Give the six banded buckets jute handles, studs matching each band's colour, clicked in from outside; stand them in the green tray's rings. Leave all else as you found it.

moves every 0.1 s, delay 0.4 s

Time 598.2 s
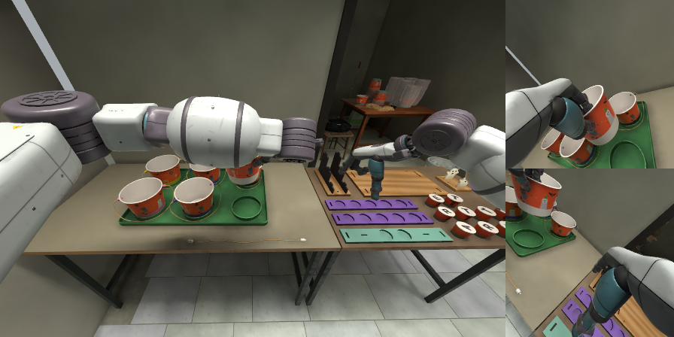C535 R592593362500600500466500594084t521487652i522628653m509554594e668566249 L505581375480593532550537422000t521448652i533428654m509432654e415531325 E500535

hold
B499500500
B491500501
R500500500 B477500501
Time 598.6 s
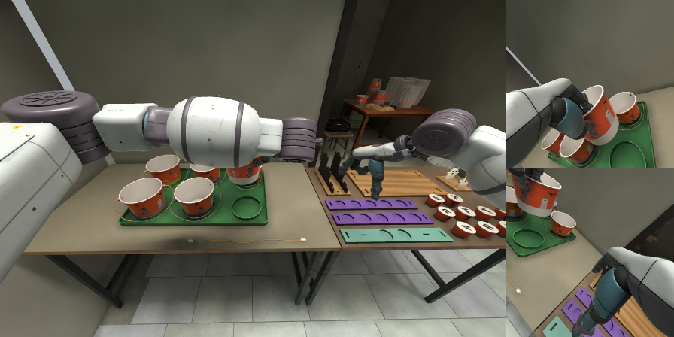C535 R592593362500600500466500594084t521487652i522628653m509554593e668566249 L505581375480593532550537422000t521448652i533428654m509432654e415531325 E500535

B462499501
B455499500
B459499500
B472500500
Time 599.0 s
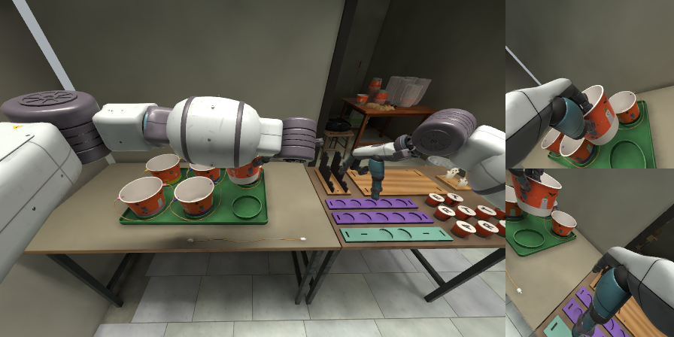C536 R592594362500600499466501594084t521487652i522628653m509554593e668566247 L505582374480593531550537421000t521448652i533428654m509432654e415531323 E500535

hold
hold
hold
hold
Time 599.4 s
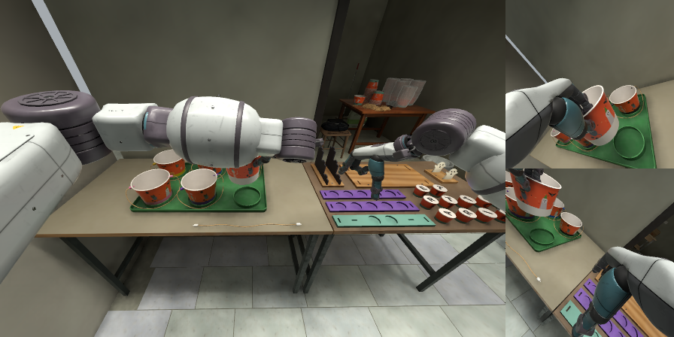C535 R592592363500600501466499594084t521486652i522628653m509554593e668566253 L505580375480592533549538422000t521448652i533428654m509432654e415531328 E500535

hold
hold
hold
hold
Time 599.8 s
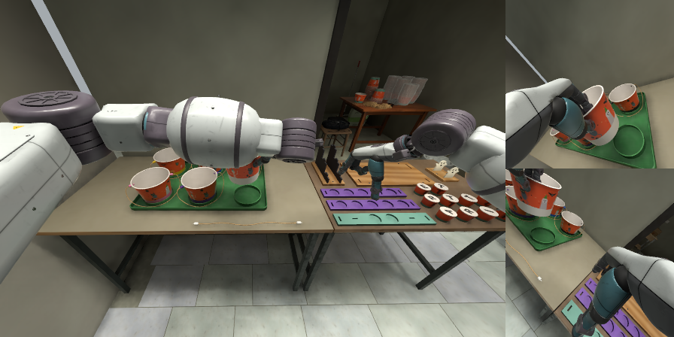C536 R592593362500600499466501594084t521486652i522628653m509554593e668566248 L505582374480593531550537421000t521448652i533428654m509432654e415531324 E500535

hold
hold
hold
hold
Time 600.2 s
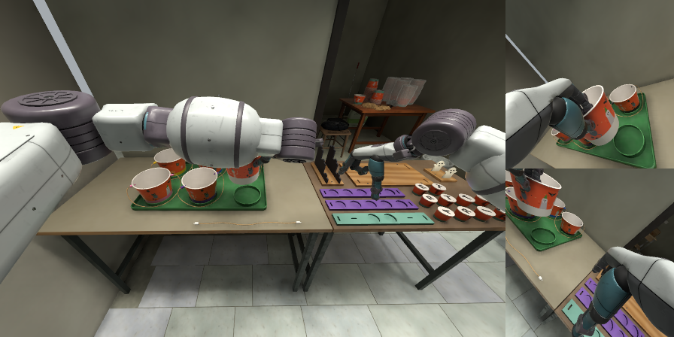C535 R592593363500600500466500594084t521486652i522628653m509554593e668566250 L505581375480593532550537422000t521448652i533428654m509432654e415531325 E500535

hold
hold
hold
hold
